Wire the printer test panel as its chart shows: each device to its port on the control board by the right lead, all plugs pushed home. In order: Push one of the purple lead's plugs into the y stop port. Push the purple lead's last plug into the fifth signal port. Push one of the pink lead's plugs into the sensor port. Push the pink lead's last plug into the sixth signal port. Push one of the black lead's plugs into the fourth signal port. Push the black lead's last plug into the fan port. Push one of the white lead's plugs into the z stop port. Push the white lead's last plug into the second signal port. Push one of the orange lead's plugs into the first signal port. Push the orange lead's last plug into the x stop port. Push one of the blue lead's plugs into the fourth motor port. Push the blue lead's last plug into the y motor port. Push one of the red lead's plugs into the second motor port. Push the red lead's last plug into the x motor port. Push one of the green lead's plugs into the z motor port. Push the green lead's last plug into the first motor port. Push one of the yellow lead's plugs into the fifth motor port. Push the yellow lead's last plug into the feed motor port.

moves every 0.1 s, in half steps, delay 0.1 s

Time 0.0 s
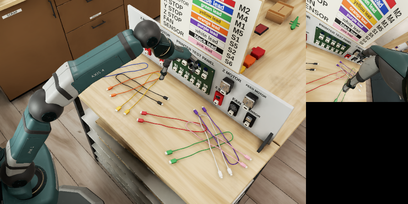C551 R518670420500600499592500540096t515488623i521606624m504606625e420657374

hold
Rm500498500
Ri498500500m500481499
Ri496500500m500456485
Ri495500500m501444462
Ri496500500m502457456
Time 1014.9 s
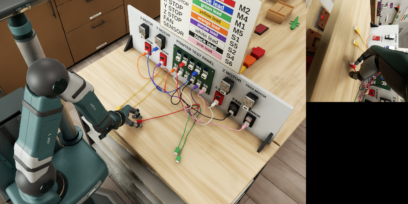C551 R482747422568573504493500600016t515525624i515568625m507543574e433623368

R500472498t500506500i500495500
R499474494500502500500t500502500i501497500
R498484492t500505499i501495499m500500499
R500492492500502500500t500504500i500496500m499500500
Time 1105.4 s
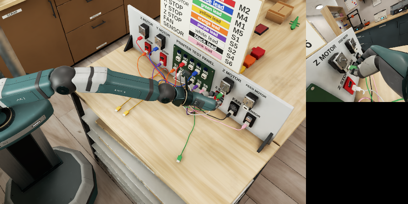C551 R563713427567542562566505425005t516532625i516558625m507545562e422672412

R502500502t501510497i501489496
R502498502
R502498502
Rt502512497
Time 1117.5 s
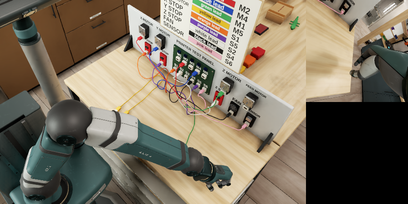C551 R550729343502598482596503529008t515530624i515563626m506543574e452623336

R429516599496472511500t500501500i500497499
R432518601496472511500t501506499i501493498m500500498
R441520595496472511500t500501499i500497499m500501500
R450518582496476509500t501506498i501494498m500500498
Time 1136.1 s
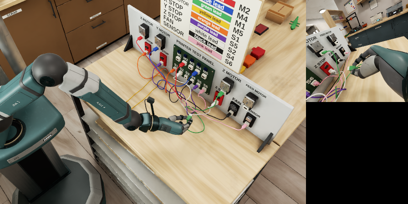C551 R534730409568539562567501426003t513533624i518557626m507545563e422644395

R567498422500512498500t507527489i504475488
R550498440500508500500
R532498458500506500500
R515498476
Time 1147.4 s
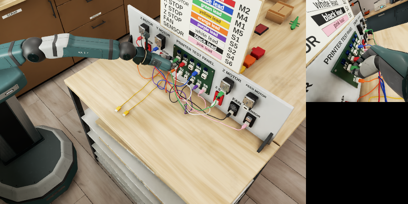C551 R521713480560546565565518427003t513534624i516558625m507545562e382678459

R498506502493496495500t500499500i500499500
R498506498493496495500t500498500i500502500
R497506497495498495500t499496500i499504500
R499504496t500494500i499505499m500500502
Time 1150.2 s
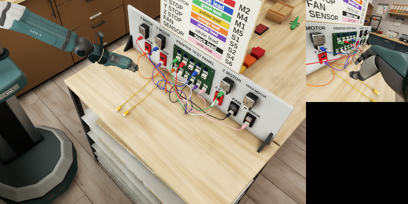C551 R470713467533587537589485456016t515525625i515569626m507544574e349629454

R386534502449452519500
R388534502451452519500
R392534501453450518500
R402532501458454515500
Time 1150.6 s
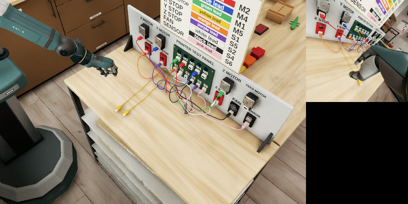C551 R446720465514598510599486494016t515525625i515569626m507544574e338622454

R418530501466458514500
R439522501474468512500
R459516501484478510500
R476510501491488506500
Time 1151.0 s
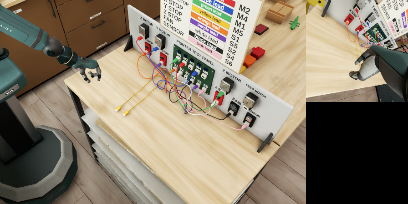C551 R428726463507599487597497525016t515525625i515569626m507544574e330619454

R490504502497494503500
R498500500
hold
hold
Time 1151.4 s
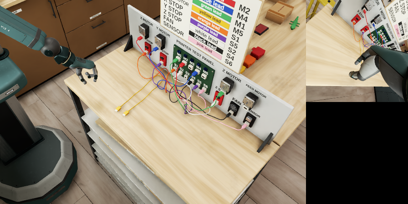C551 R425728463505598483595500531016t515525625i515569626m507544574e329618454

B503500500
B511500500
B522500500
B533500501
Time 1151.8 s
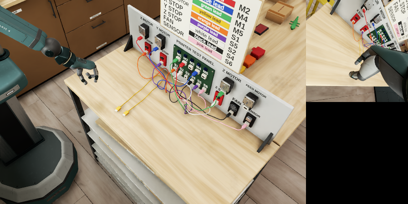C551 R427727462505598483595500531016t515525625i515569626m507544574e330618453

B543500501
B551500501
B558500501
B564500501
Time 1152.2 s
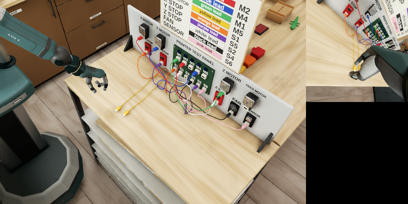C551 R440727448505598483595500531016t515525625i515569626m507544574e342618441

B568500501
B569500501
B569500502
B566500501
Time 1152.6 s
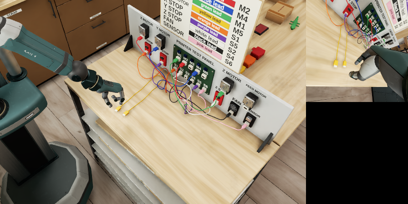C551 R457727430505599483595500531016t515525625i515569626m507544574e361618421

B563500501
B557500501
B549500501
B539500501
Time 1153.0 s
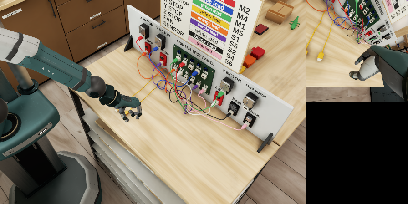C551 R476728412505599484595501531016t515525625i515569626m507544574e379618402

B529500501
B518500500
hold
hold
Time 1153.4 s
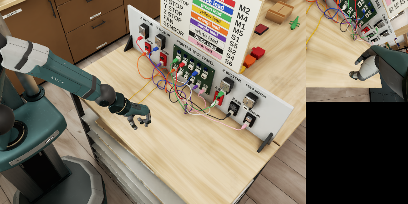C551 R485728402505599484595501531016t515525625i515569626m507544574e388618392

hold
hold
hold
hold
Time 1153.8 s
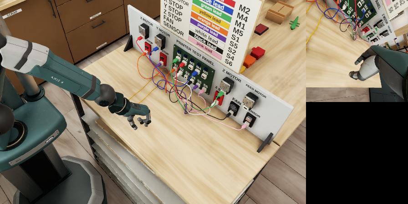C551 R485728403505599484595500531016t515525625i515569626m507544574e389618392

R497500503t500502500i500497500
R488502511498496502500t500505500i500493500
R475504526499492504500t500505500
R455508549497484507500t500505500i500493500
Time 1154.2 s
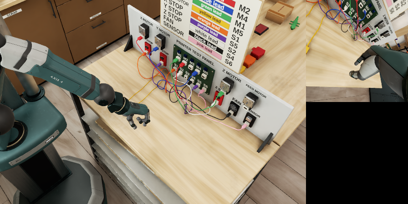C551 R483728404504598483594502533012t515528625i515565626m507544574e388618392

R439514567496478509500t500505500
R428518583494472511500t500501499i500496499
R424520592495468513500t500507498i501492497m500500499
R428522593494468511500t500502500i500500499m500500501
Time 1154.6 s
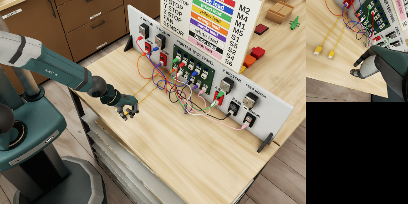C551 R470731418501598480587509548004t515532624i516559626m507544574e383617395

R439524585494472511500
R455520565496478509500i499504501
R471514545497486507500
R483508526498492502500
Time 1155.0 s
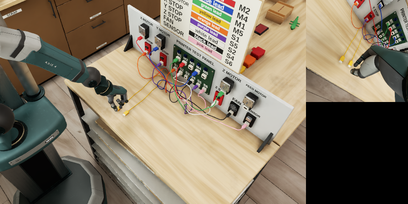C551 R459735432499597476576517563002t515534624i516559625m507544575e382617399

hold
hold
hold
hold
hold
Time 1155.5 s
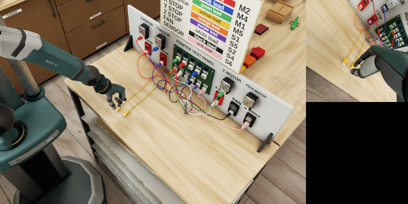C551 R457736434499597475574517565003t515534624i516559625m507544575e382617400

R500498502
hold
R500500502
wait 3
R503516503
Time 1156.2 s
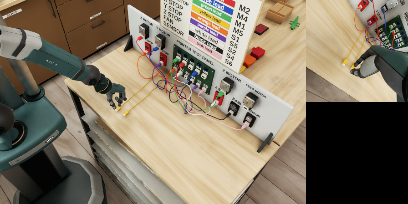C551 R457736434499597476574517565003t515534624i516559625m507544575e382617400

R508534507500500500500
R510542508
R505538505
R499532504
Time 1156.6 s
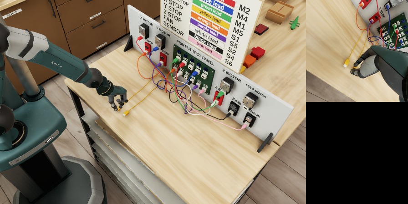C551 R459741435498597476574518565003t515534624i516559625m507544575e387619402

R493526506500498500500
R484516512500496500500
R477504517500494500500
R468500523500492500500
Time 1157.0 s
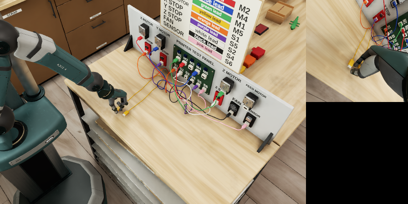C551 R458747436498597476573518566003t515534624i516559625m507544575e391621405

R466500530500488500500
R463500535500486500500
R462498541500486500500
R463498545502486500500
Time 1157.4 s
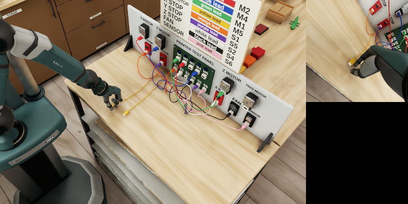C551 R452747441500597475568518571003t515534624i516559625m507544575e388620406

R464500549500486500500
R468500550500484500500
R470500551500484500500
R473500553500486500500
